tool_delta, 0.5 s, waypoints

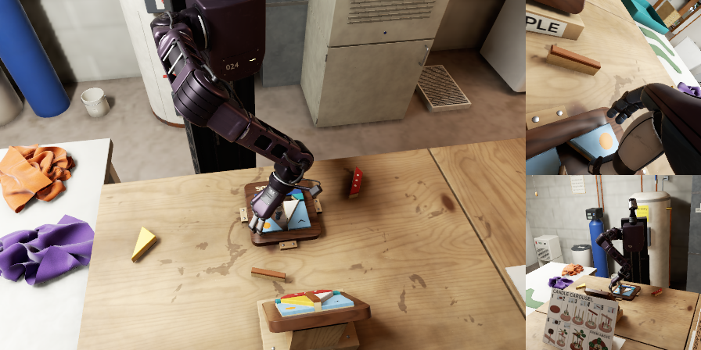R 14 831 510, 0 100 1, -75 1 -66, 51, tips 12 6 105, 20 70 105, 5 71 105, -8 35 49, -18 35 45. Base. Camera 874, 0 78 63, 100 0 0

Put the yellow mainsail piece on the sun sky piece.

R467545478500500452498t501501500i500501500m501500500r500499506l500498503 B500500500
